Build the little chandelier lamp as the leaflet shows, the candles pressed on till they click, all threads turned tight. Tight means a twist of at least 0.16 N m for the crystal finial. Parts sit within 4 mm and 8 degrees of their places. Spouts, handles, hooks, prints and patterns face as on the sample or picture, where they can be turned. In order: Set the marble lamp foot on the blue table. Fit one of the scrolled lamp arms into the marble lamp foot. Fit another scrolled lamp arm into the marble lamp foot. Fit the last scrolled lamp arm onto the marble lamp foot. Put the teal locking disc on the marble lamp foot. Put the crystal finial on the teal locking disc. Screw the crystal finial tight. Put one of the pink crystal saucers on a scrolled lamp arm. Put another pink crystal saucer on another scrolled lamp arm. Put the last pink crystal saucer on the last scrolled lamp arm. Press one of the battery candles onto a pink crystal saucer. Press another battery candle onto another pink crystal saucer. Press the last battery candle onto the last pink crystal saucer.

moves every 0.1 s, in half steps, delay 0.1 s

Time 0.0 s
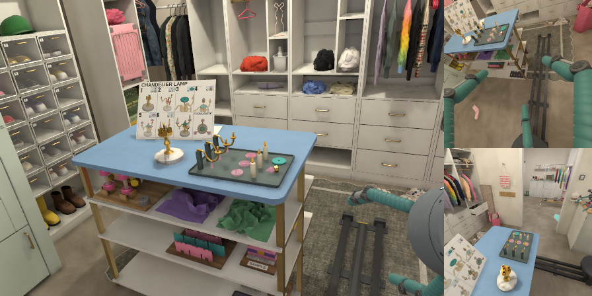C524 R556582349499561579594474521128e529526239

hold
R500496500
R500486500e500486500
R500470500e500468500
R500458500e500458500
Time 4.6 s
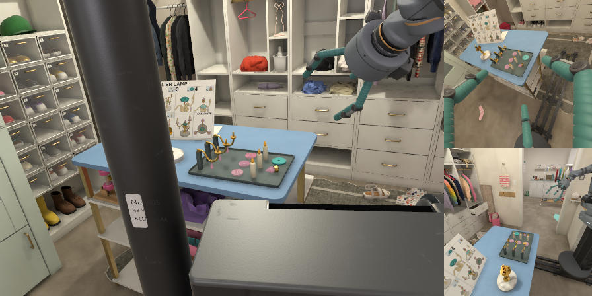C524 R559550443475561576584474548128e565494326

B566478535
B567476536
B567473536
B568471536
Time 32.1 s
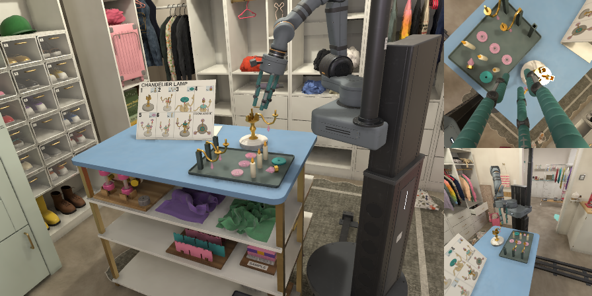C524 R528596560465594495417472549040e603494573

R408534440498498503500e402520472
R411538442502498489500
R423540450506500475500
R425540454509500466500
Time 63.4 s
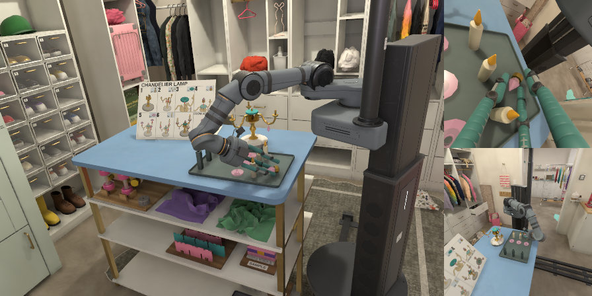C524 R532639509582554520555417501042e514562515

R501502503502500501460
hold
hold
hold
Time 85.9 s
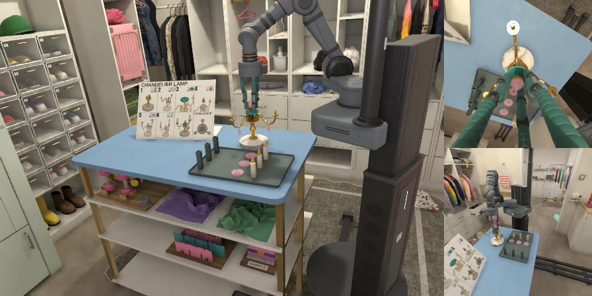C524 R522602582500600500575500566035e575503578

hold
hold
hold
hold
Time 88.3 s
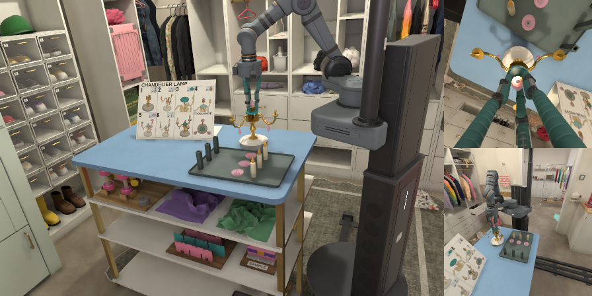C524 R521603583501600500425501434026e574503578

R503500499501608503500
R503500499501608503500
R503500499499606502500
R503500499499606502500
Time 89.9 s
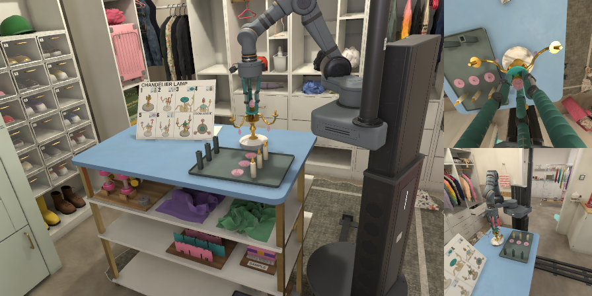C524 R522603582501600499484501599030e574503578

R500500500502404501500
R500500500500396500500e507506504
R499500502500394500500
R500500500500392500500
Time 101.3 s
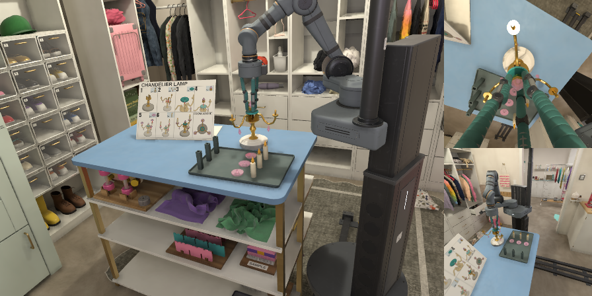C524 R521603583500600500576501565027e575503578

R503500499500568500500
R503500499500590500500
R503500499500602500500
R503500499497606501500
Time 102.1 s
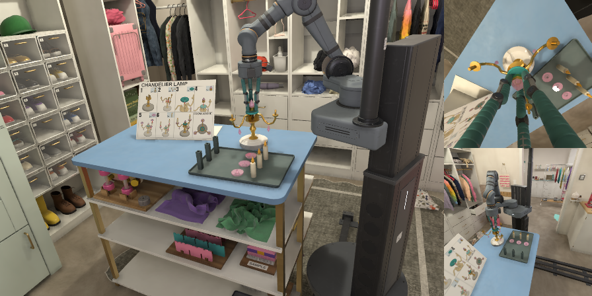C524 R521603583500600501581500442026e575503578

R503500499499608502500
R503500499498608503500
R503500499498608503500
R503500499499608502500
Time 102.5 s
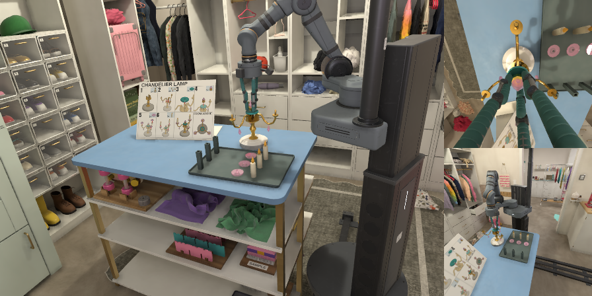C524 R521603583500600500515500401027e574503578

R503500499499608502500e508504503
R503500499499608502500
R503500499498608503500
R503500499498608503500
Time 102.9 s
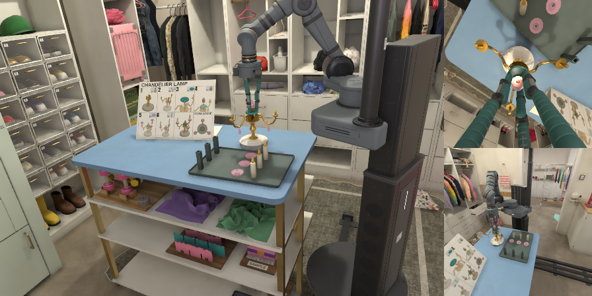C524 R521603583501600500440501420027e574504578

R503500499499608502500
R503500499499608502500
R503500499499608502500
R503500499499608502500
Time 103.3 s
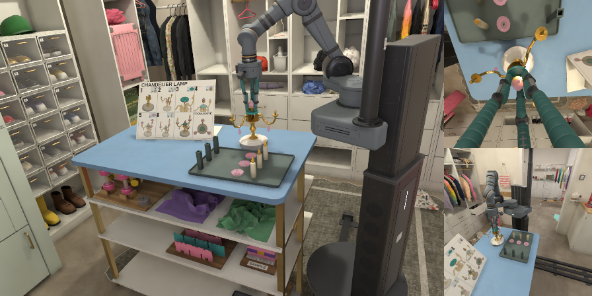C524 R521603583500600500401500487027e574503578

R503500499499606502500
R503500499499606502500
R503500499499608502500
R503500499499608502500
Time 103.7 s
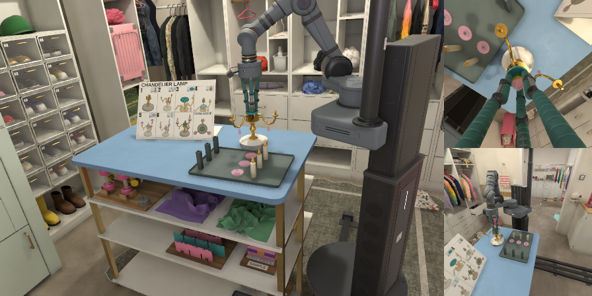C524 R521603583501600500421500561026e574503578

R503500499499608502500
R503500499499608502500e508504503
R503500499499584502500
R503500499499540502500
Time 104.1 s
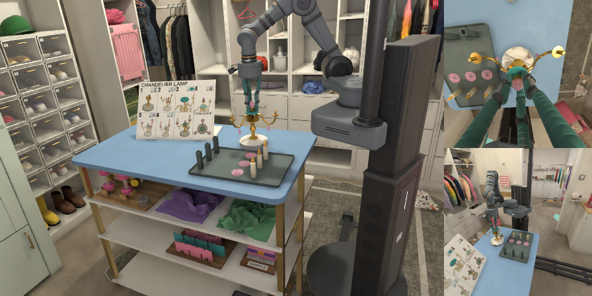C524 R521603583501600500487500599027e574503578

hold
hold
R503500499501474503510
R503500499502446501500
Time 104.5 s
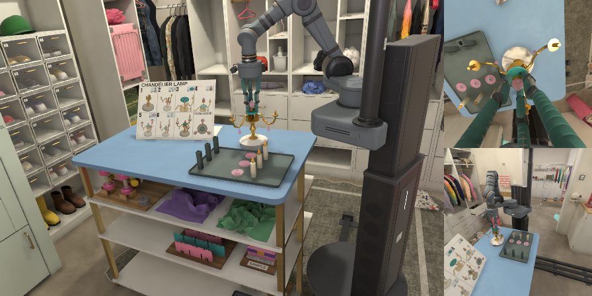C524 R521603583500600500494500600027e574503578

R503500499500420500500
R498500499500402500500
R497500501500394500500
R500500500501394498500
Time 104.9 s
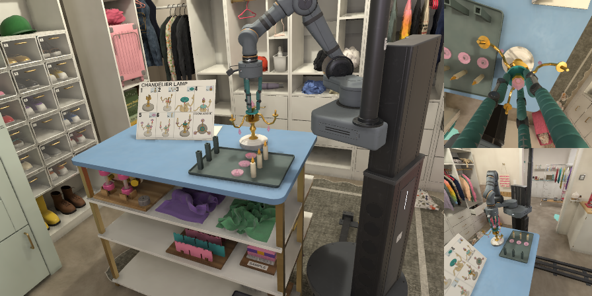C524 R522603582500600500436500577037e575503578

R500500500501394498500
R500500500500392500500
R500500500500394500500
R500500500502394501500
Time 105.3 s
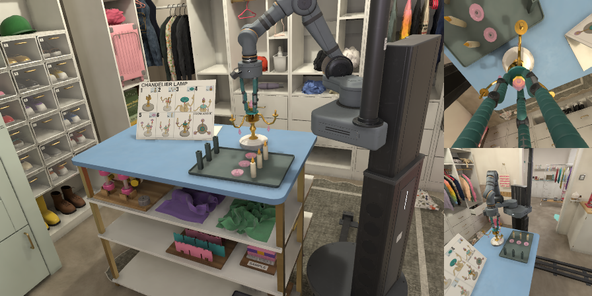C524 R522603582500600500400500509037e575503578

R500500500502394501500
R500500500501392498500
R502500501501394498500
R499500502501394498500
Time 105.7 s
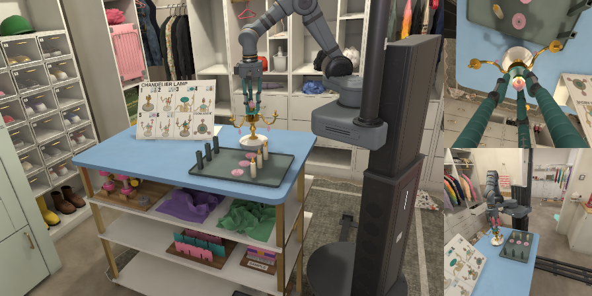C524 R522603582500600500424500435037e575503578

R500500500501394498500
R500500500500392500500
R500500500500394500500
R500500500501394498500
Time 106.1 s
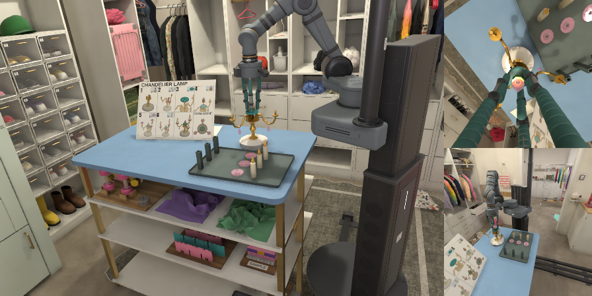C524 R522603582500600500493500400037e575503578

R500500500501394498500
R500500500501394498500
R500500500500394500500
R500500500500394500500
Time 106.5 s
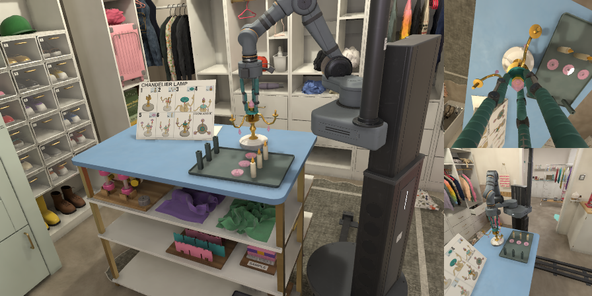C524 R522603582500600500566500425037e575503578

R500500500503394499500
R500500500503394499500
R500500500501394498500
R500500500500394500500
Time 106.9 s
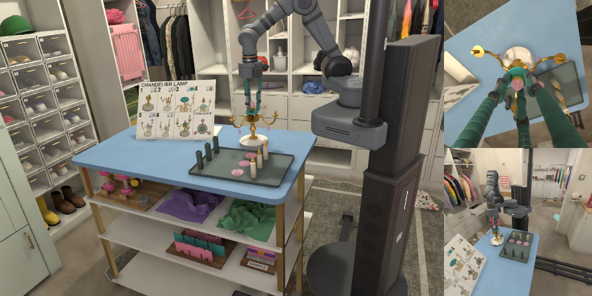C524 R522603582500600500600500494037e575503578

R500500500500394500500e502508504
R500500500501400498500
R500500500502438501500
R498500499500478500500
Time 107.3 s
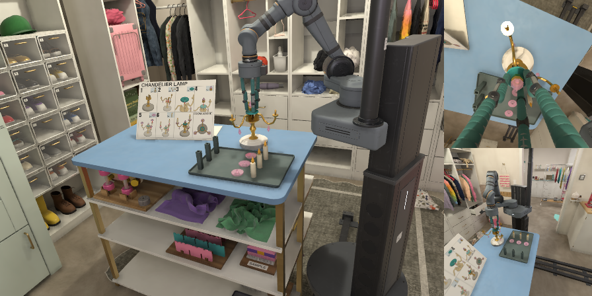C524 R522603582500600500578500563037e575504578

R500500500
R500500500500500500500
hold
R502500501500500500463
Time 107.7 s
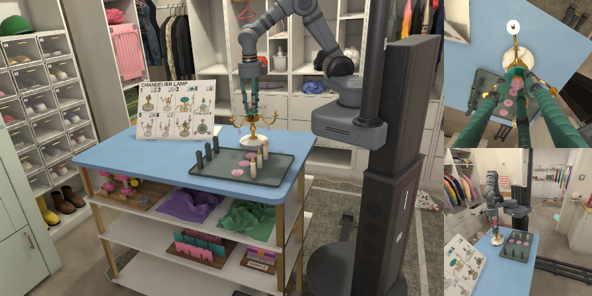C524 R522603582500600500575500566037e575504578

hold
hold
hold
hold
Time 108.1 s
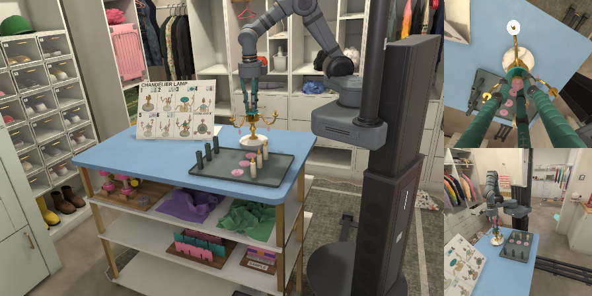C524 R521603583500600500575500566028e575503578

hold
hold
hold
R503500499500506500500
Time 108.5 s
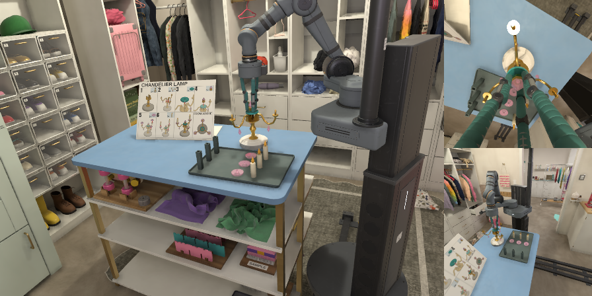C524 R521603583500600500575500566026e575504578

R503500499500526500500
R503500499500552500500
R503500499500580500500
R503500499499598502500
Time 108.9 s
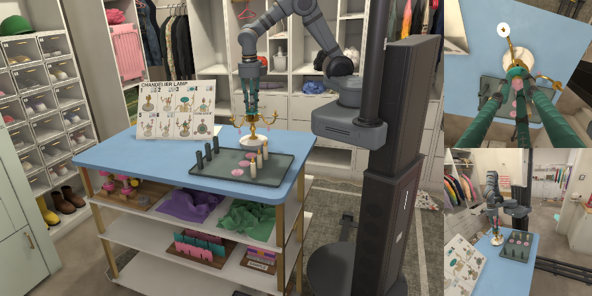C524 R521603583500600500590500544026e575503578

R503500499499606502500
R503500499499608502500
R503500499499608502500
R503500499499608502500
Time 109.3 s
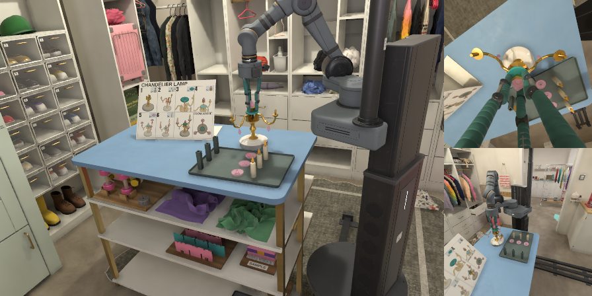C524 R521603583500600500595500468026e575503578

R503500499499608502500
R503500499499608502500
R503500499499608502500
R503500499499608502500e505506503
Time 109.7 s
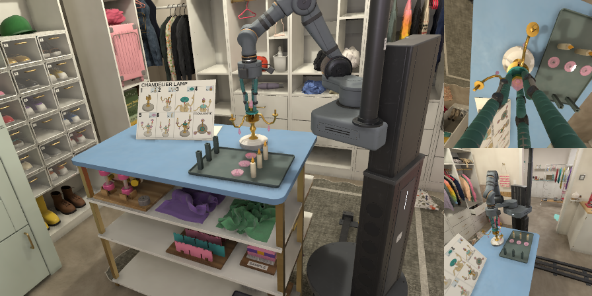C524 R521603583501600501544500410026e574503578

R503500499499608502500
R503500499498608503500
R503500499499608502500
R503500499499608502500
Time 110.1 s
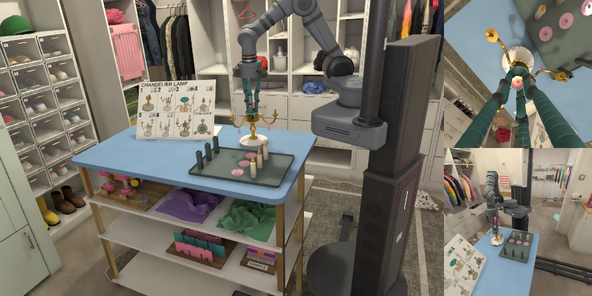C524 R521604583500600500467500405026e575504578

R503500499499608502500
R503500499499608502500
R503500499499608502500
R503500499499608502500
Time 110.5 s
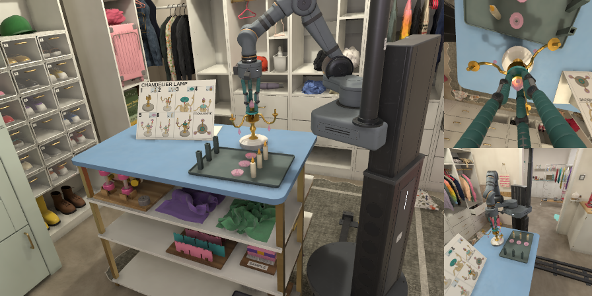C524 R521604583501600500410501457026e574503578

R503500499499608502500
R503500499499608502500
R503500499499608502500
R503500499498610503500
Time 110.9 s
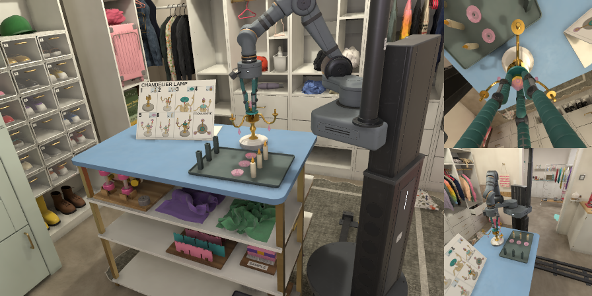C524 R521604583501600500405501532026e574503578

R503500499498610503500
R503500499499604502500e503504502
R501500498500568500500
R499500497502526501500
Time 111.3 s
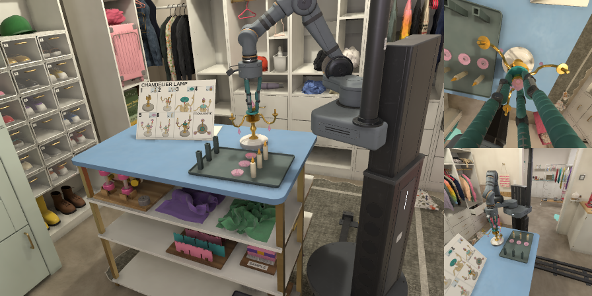C524 R522604583500600500452500588027e575503578

hold
hold
R499500497500502500532
hold
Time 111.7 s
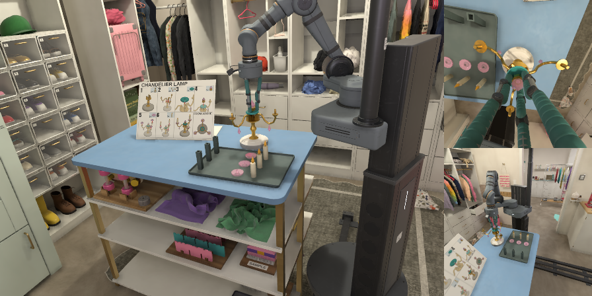C524 R522604583500600500456500590026e575503578

hold
hold
hold
hold
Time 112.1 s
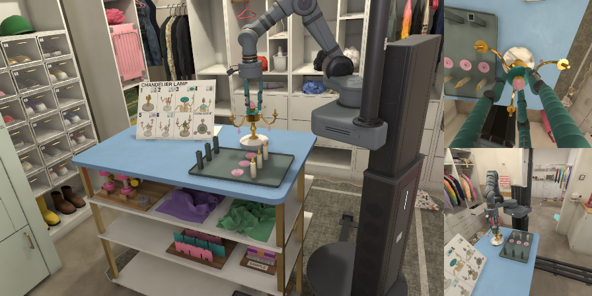C524 R522604582500600500457500590053e575503578

hold
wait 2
R500494500
R500484500
R500454500
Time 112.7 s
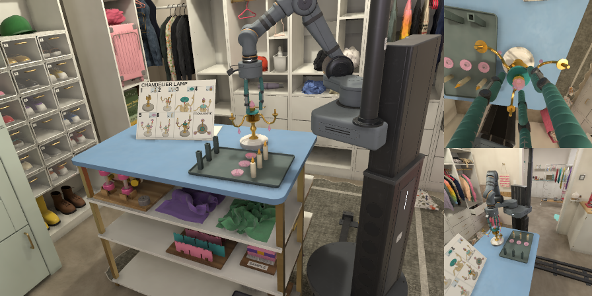C524 R522603582500600500457500590059e575503578

R498424499
R498410492501500506500
R495418478500500512500
R491458457498500518500
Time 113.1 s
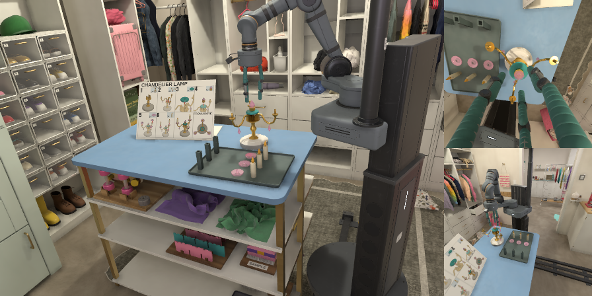C524 R521589582498600500456499590059e580500577

R487506438499500521500
R483548428499500521500
R483572428497500520500
R486588428497500512500
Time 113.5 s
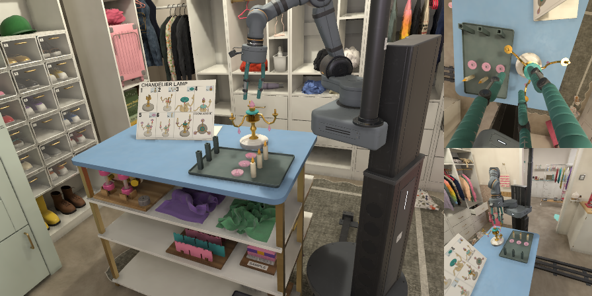C524 R519588570484599500457493590059e587497573

R489596430
R489604434499500494500
R490608440499500483500e407548464
R494610449500500474500e392562459
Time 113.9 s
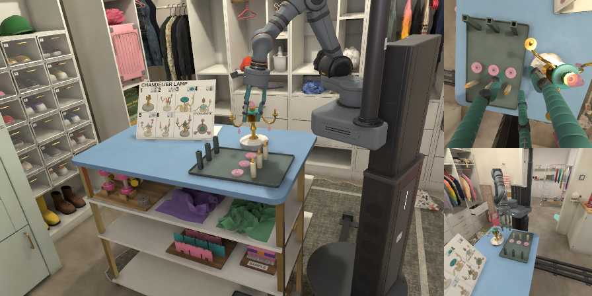C524 R517608555481598500458492590059e577501567

R497608463501500472500
R498592477500500481500
R500570488499500490500
R502534497
